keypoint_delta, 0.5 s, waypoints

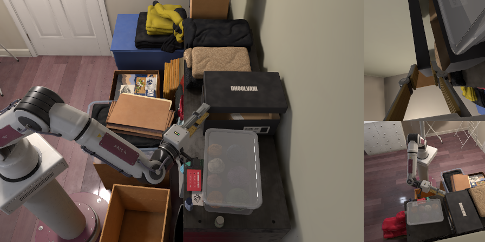R 73 818 621, 60 2 80, -1 100 -2, 30. Camera 1958, 0 81 58, 100 0 0

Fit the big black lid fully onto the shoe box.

R500521498500515503498505500
